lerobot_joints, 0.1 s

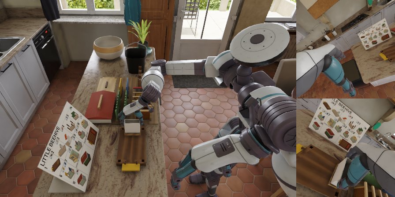R joints 89 32 -70 114 42 -100 77, 688 -25 1094, 0 -1 -100, 99 -13 0, 91, tips 22 0 153, 30 111 154, 6 112 154. L joints 118 80 -50 101 88 -105 20, 525 543 1492, 0 0 -100, -100 0 0, 119, tips 21 14 152, 30 -130 154, 6 -130 154. Torso joints 520. Base. Camera 712 767 1986, -12 -74 -66, -99 14 2
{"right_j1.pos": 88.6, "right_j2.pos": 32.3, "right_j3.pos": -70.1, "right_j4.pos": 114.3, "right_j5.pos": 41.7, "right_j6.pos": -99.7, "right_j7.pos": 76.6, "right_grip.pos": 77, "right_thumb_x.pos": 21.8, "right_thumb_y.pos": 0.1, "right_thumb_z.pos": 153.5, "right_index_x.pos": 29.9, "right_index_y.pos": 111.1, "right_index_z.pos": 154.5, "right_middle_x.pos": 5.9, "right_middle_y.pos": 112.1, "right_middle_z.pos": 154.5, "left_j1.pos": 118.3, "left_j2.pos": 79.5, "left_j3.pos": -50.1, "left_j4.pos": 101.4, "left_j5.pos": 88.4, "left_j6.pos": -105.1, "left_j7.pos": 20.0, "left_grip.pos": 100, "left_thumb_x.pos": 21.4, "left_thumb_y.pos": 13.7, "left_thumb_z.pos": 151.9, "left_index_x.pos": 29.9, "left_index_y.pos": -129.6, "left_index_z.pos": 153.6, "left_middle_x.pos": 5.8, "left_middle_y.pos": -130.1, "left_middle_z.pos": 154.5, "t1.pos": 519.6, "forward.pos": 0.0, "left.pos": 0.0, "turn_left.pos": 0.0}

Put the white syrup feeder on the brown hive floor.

{"right_j1.pos": 88.6, "right_j2.pos": 31.9, "right_j3.pos": -70.5, "right_j4.pos": 113.9, "right_j5.pos": 41.3, "right_j6.pos": -100.1, "right_j7.pos": 76.6, "right_grip.pos": 64, "right_thumb_x.pos": 23.5, "right_thumb_y.pos": 15.2, "right_thumb_z.pos": 154.4, "right_index_x.pos": 29.8, "right_index_y.pos": 100.6, "right_index_z.pos": 154.7, "right_middle_x.pos": 6.0, "right_middle_y.pos": 108.2, "right_middle_z.pos": 154.3, "left_j1.pos": 118.3, "left_j2.pos": 79.5, "left_j3.pos": -50.0, "left_j4.pos": 101.5, "left_j5.pos": 88.4, "left_j6.pos": -105.2, "left_j7.pos": 20.0, "left_grip.pos": 100, "left_thumb_x.pos": 21.4, "left_thumb_y.pos": 13.7, "left_thumb_z.pos": 151.9, "left_index_x.pos": 29.9, "left_index_y.pos": -129.6, "left_index_z.pos": 153.6, "left_middle_x.pos": 5.8, "left_middle_y.pos": -130.1, "left_middle_z.pos": 154.5, "t1.pos": 519.7, "forward.pos": 0.0, "left.pos": 0.0, "turn_left.pos": 0.0}
